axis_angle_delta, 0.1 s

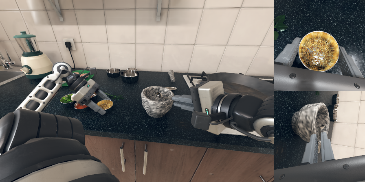R 374 220 128, 14 90 -41, -7 42 91, 8. L 234 469 23, 51 -46 -73, -67 -74 0, 73. Camera 96 71 337, 53 67 -51, 79 -62 0

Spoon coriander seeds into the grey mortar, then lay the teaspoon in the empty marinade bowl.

right position: -0.1 0.0 0.1; rotation: -0.48 -0.83 0.29 2.1; gripper: 0.0
left position: 0.0 0.0 0.0; rotation: -0.48 0.70 0.53 0.1; gripper: 6.9
